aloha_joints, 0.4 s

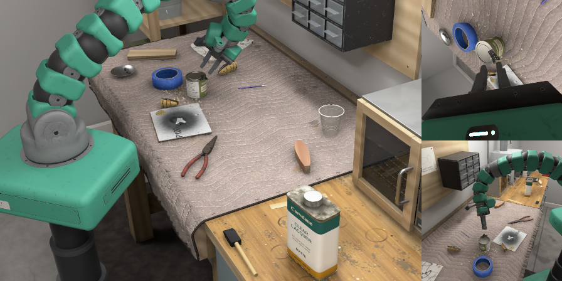R joints 47 19 -11 14 44 28 139, 603 -178 115, 6 57 -82, -1 -82 -57, 21. Torso joints 422. Camera -1072 -898 980, 78 34 -53, 36 -93 -7
[0.815, 0.336, -0.190, 0.251, 0.766, 0.484, 2.421, 0.19, 0.422]

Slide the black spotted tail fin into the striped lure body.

[0.800, 0.432, -0.061, 0.182, 0.851, 0.597, 2.420, 0.19, 0.422]
